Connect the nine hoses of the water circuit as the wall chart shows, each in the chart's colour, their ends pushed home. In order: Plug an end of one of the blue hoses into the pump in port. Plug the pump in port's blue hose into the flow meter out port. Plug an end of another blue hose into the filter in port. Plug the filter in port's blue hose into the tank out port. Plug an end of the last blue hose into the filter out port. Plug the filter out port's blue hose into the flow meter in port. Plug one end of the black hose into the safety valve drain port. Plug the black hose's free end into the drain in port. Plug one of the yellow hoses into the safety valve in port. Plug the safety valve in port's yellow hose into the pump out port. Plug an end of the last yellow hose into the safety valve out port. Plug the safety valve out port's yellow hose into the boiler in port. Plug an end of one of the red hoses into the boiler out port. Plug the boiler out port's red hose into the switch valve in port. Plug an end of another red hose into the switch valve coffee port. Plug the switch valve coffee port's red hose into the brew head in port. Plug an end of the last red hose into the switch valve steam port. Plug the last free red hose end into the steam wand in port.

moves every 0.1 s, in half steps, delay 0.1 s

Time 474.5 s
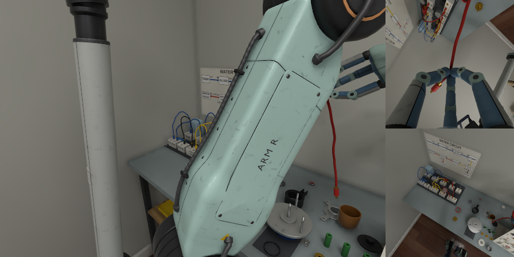C522 R582527374439553559432502427002t500492647i507506647m494507647e535488314

hold
hold
hold
hold
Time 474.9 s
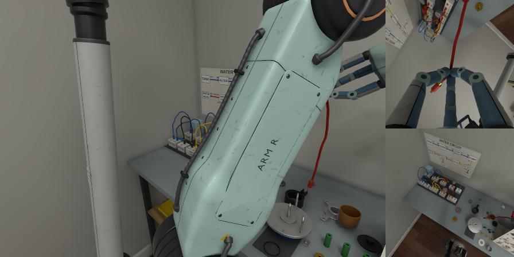C522 R582527374439553559432502427002t500492647i507506646m494507647e535488314

hold
hold
hold
hold
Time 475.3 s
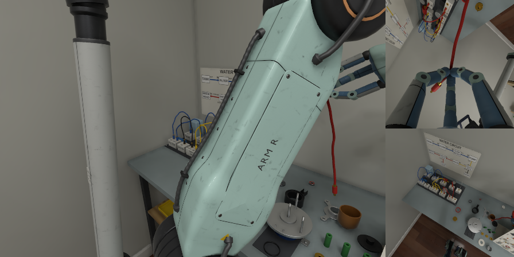C522 R582527374439553559432502427002t500492647i507506646m494507647e535488314

hold
hold
hold
hold
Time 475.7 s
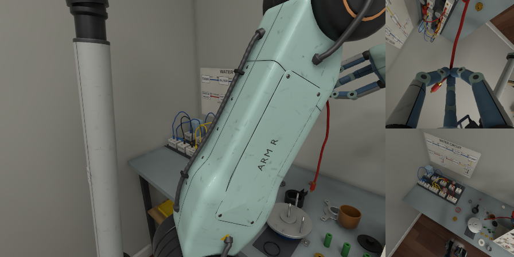C522 R582527374439553559432502427002t500492647i507506647m494507647e535488314

hold
hold
hold
hold
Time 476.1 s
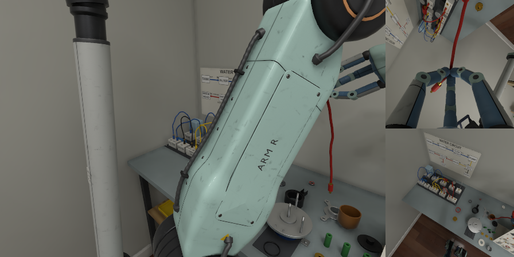C522 R582527374439553559432502427002t500492647i507506646m494507647e535488314

hold
hold
hold
hold
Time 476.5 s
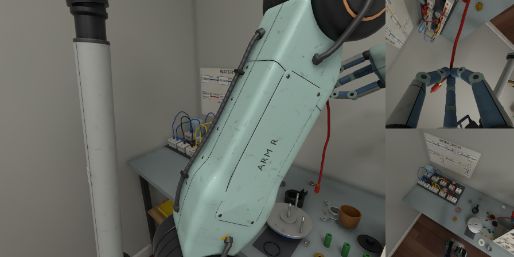C522 R582527374439553559432502427002t500492647i507506647m494507647e535488314

hold
hold
hold
hold
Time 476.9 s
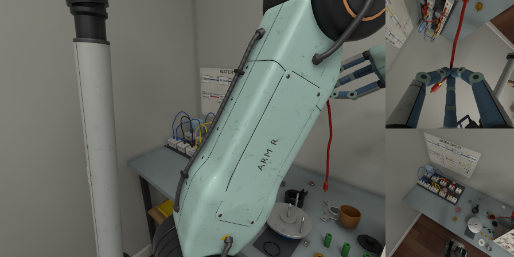C522 R582527374439553559432502427002t500492647i507506646m494507647e535488314

hold
hold
hold
hold
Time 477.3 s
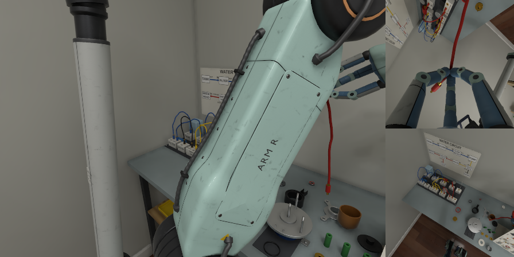C522 R582527374439553559432502427002t500492647i507506646m494507647e535488314

hold
hold
hold
hold
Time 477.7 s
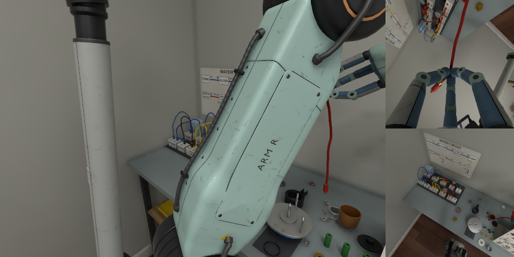C522 R582527374439553559432502427002t500492647i507506646m494507647e535488314

hold
hold
hold
hold
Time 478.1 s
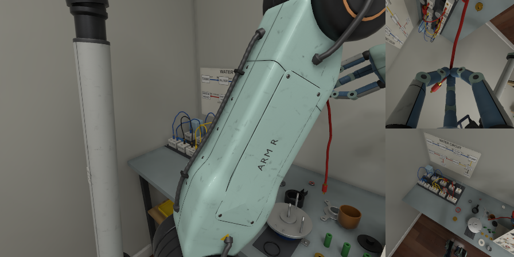C522 R582527374439553559432502427002t500492647i507506646m494507647e535488314

hold
hold
hold
hold
hold
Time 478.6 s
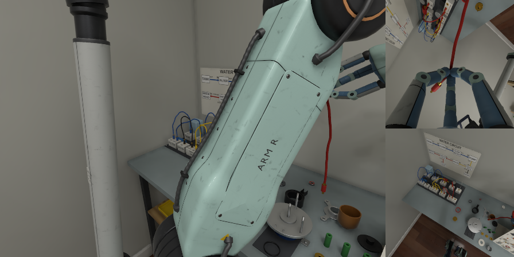C522 R582527374439553559432502427002t500492647i507506646m494507647e535488314

B500501500
B500502500
B500503500
B500504500
B500506500
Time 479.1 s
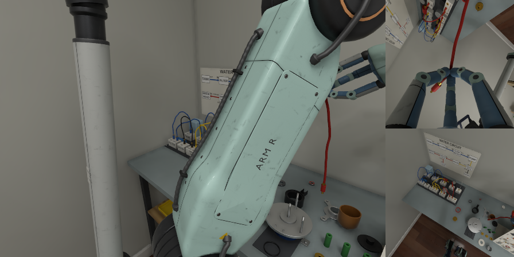C522 R581527374439553559432502427002t500492647i507506646m494507647e535488315

B500507500
B500507500
B500508500
B500509500
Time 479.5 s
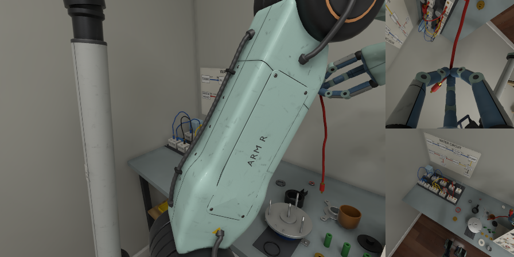C522 R579527376439553559432502427002t500492647i507506646m494507647e533488317

B500509500
B500509500
R500500500 B500510500
B500511500
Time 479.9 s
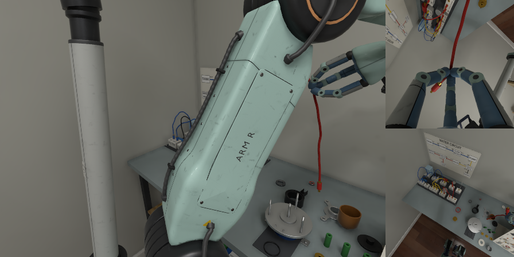C522 R576527379439553559432502427002t500492647i507506646m494507647e530488320

B500511500
B501511500
B501510500
B500510500
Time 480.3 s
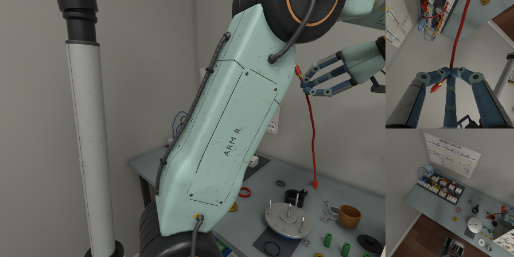C522 R573527383439553559432502427002t500492647i507506646m494507647e527488323

B500510500
B500510500
B500509500
B500509500
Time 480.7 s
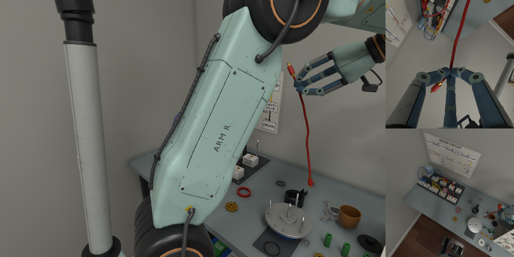C522 R570527386439553559432502427002t500492647i507506646m494507647e524488327

B500508500
B500507500
B500506500
B500506499
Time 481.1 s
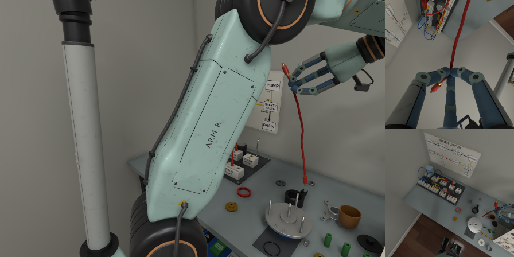C522 R568527389439553559432502427002t500492647i507506646m494507647e522488329

B500505499
B500503500
B500502501
hold
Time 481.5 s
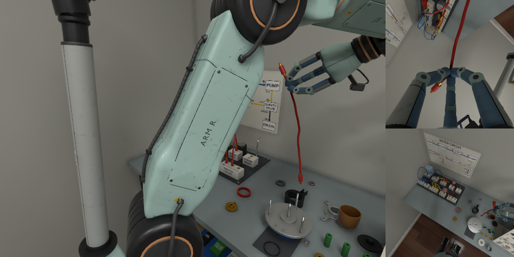C522 R567527390439553559432502427002t500492647i507506646m494507647e521488331

hold
hold
B500501500
hold
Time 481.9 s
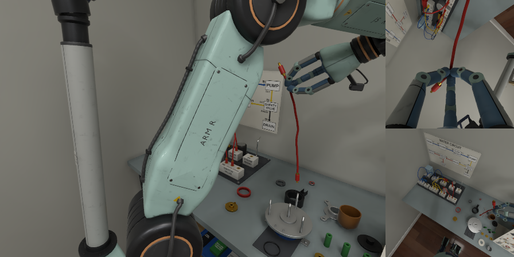C522 R567527390439553559432502427002t500492647i507506646m494507647e521488331

B500502500
hold
B500502500
B500503500
